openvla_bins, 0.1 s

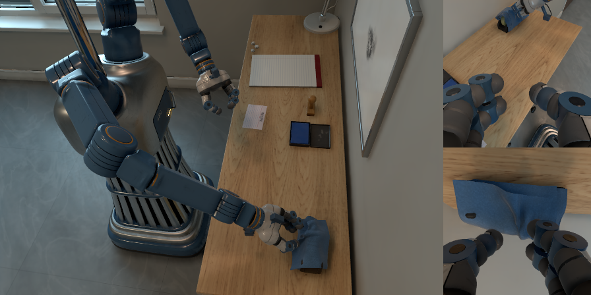R 193 235 972, 84 40 36, 12 -80 59, 25, tips 0 -27 118, 15 20 121, -15 21 120. L 7 -132 1109, 43 90 2, -87 42 -24, 26, tips 0 25 116, 15 -23 117, -15 -23 117. Camera 1811, -9 -62 -78

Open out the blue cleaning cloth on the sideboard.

128 127 129 128 128 128 119 128 126 128 128 128 128 128 127 128 128 128 128 128 128 128 58 128 128 128 128 128 128 128 128 128
